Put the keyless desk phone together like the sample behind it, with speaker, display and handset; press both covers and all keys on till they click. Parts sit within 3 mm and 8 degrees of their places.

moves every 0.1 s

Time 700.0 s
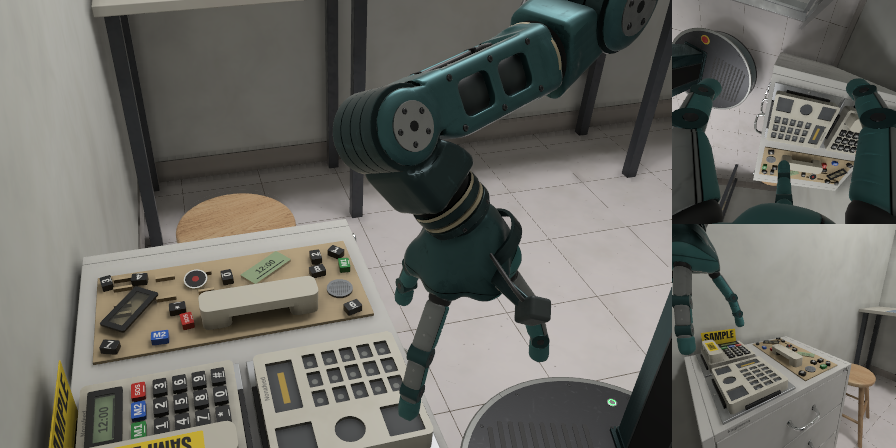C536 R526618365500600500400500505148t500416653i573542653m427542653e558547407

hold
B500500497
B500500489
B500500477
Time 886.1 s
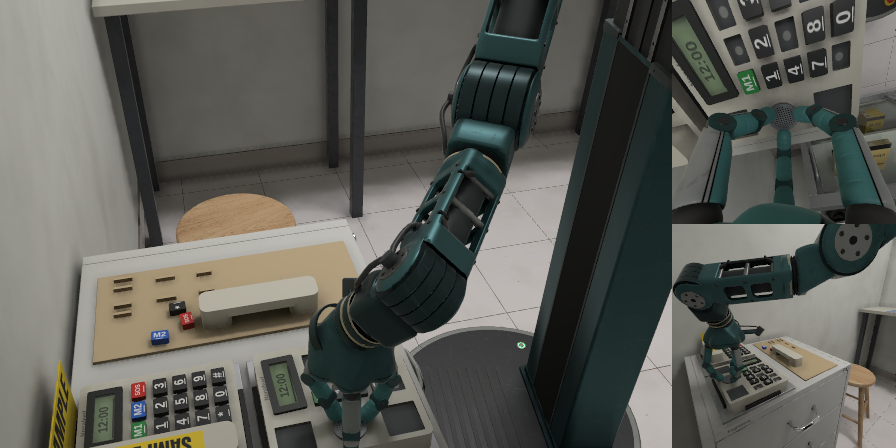C536 R502658376500600500586500448025t500480652i518510652m482511652e543583425

Rt500493501i505503500m495503500
Rt500496501
Rt500499500
hold
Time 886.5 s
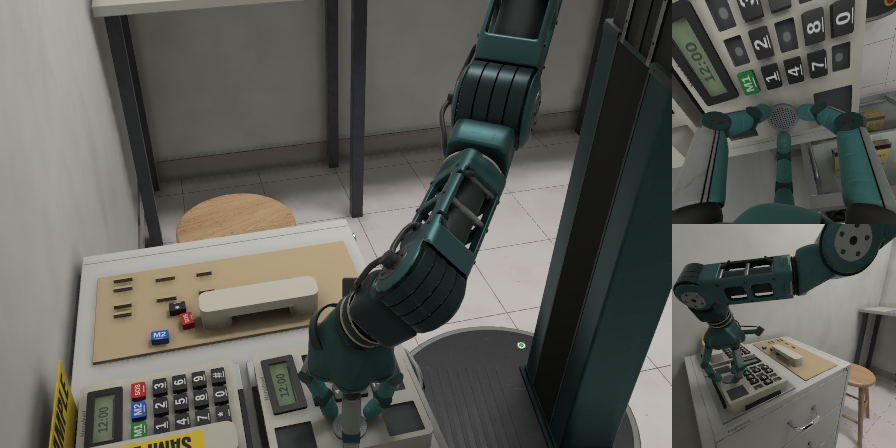C536 R502658376500600500586500448036t500474653i523513652m477513652e543583425

hold
hold
R500497500
R500494500t500503500i498499500m502499500
Rt500505500i496498500m504498500
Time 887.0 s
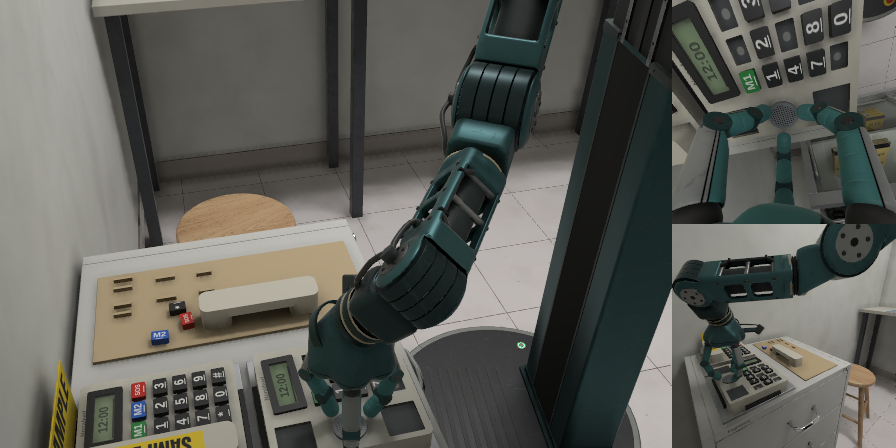C536 R502657376500600500586500448035t500475653i522513652m477513652e544584426

R499499501t500505500
R498501501t500505500i496498500m504498500
Rt500505500i496498500m504498500
Rt500505500i496498500m504498500
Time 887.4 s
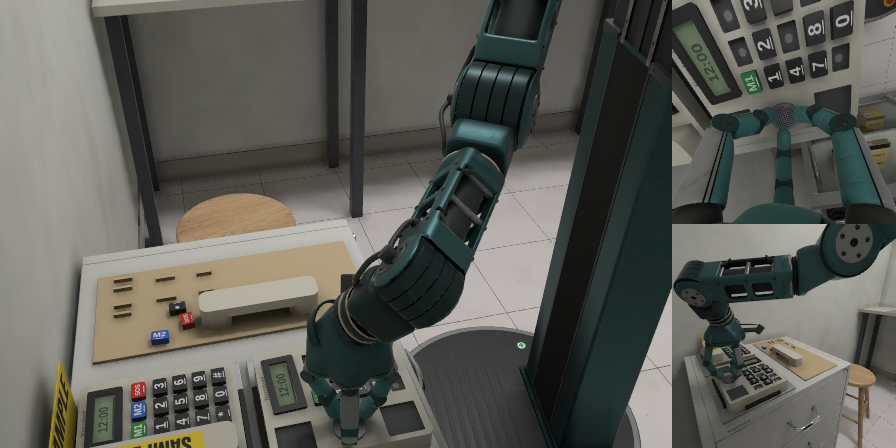C536 R502657376500600500586500448022t500482653i517510652m482510652e543584426

R500500500t500505500i496498500m504498500
R500502500t500505500i496498500m504498500
R500504500t500505500i496498500m504498500
R500505500t500505500i496498500m504497500
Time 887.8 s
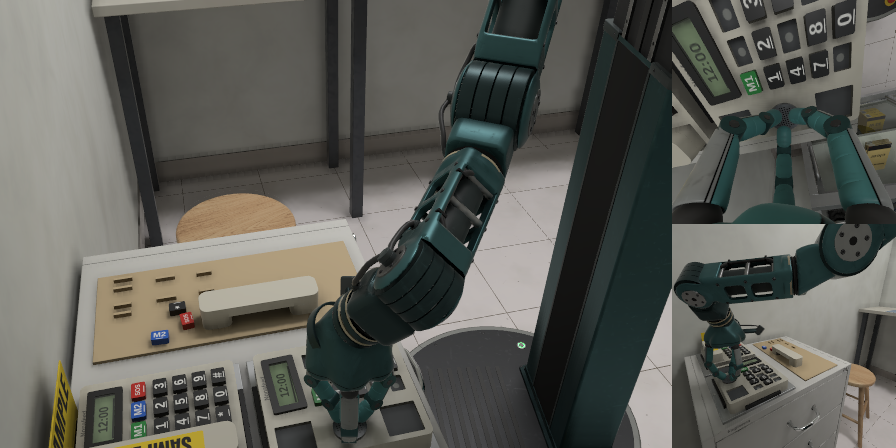C536 R501658376500600500586500448011t500489653i513507652m487508652e543583425

R500505500t500505500i496498500m504497500
R500507501t500505500i496497500m504497500
R501509501t500505500i496497500m505497500
R501511501i496497500m504497500
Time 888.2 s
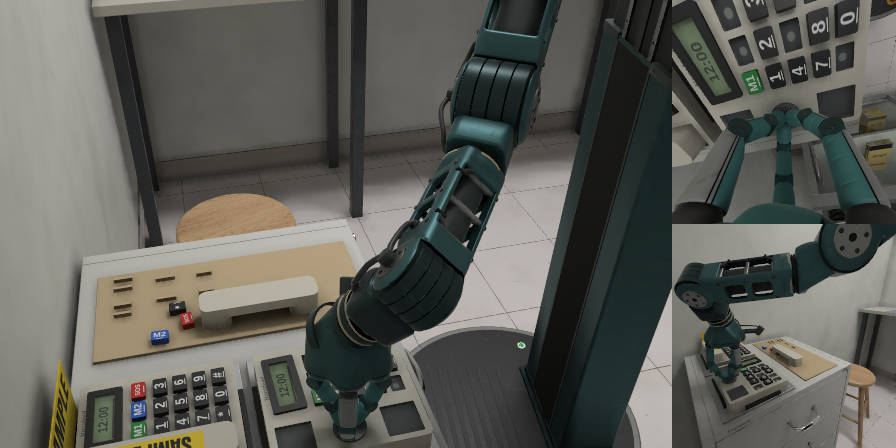C536 R501658376499600500586501448003t500493653i509505653m491505653e543582425

R501512501i496497500m505497500
Rt500502499i499499499m502499499
Rt500506497i494497496m506496496
Rt500508496i492495495m508495495
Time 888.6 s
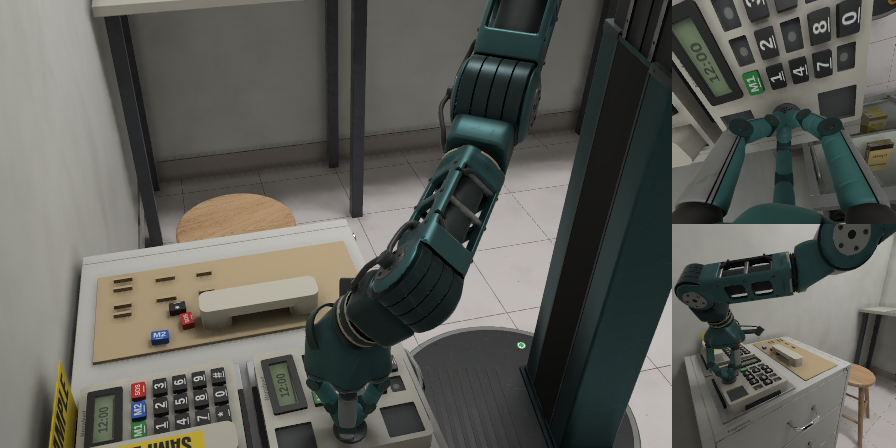C536 R501658376499600500586501448000t500494653i508505652m492504653e542582424

hold
hold
hold
R503502501t500506497
R501494503t500501499i497498498m503498498
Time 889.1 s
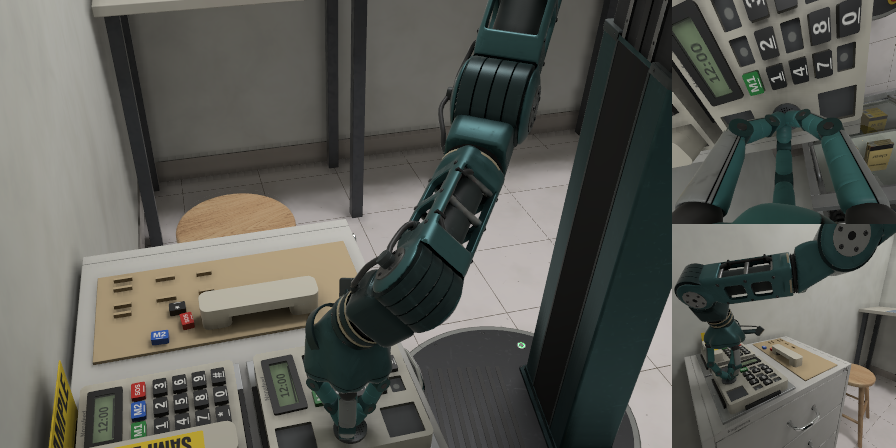C536 R501658376499600500586501448000t500494652i507504652m493504652e543583425

R489486511499499499500t500491500i506503500m494503500
R476480522496497499500t500485500i511506500m489507500
R466486533494496498500t500486500i511506500m489506500
R459496539494495498500i508504501
